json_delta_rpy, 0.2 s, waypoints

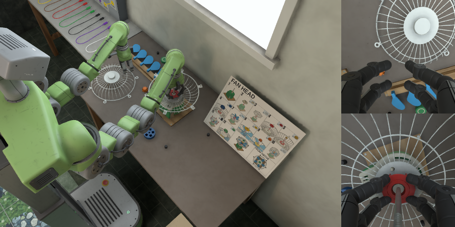R 632 -1 141, 0 2 -100, 96 -28 -1, 22, tips 18 -19 147, 18 19 146, -18 19 146, -18 -18 147. L 546 280 159, 0 0 -100, 33 94 0, 20, tips 19 18 147, 18 -18 146, -18 -18 147, -18 18 147. Base. Camera 35 -659 1350, 35 40 -84, 75 -66 0

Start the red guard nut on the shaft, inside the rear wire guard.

{"right": {"position": {"x": 0.3, "y": -0.4, "z": -1.0}, "rotation": {"roll": 0.0, "pitch": 0.0, "yaw": -3.2}, "grip": 0.06, "thumb": {"thumb_x": 1.0, "thumb_y": 9.0, "thumb_z": -4.0}, "index": {"index_x": -1.0, "index_y": -12.3, "index_z": -3.9}, "middle": {"middle_x": -1.0, "middle_y": -13.0, "middle_z": -4.1}, "ring": {"ring_x": -0.5, "ring_y": 13.3, "ring_z": -4.5}}, "left": {"position": {"x": 0.1, "y": -0.2, "z": 0.0}, "index": {"index_x": 0.0, "index_y": -0.1, "index_z": -0.1}, "middle": {"middle_x": 0.0, "middle_y": 0.1, "middle_z": 0.0}, "ring": {"ring_x": 0.0, "ring_y": 0.1, "ring_z": -0.8}}, "base": {"forward": -0.1, "left": -0.1, "turn_left": 0.0}}
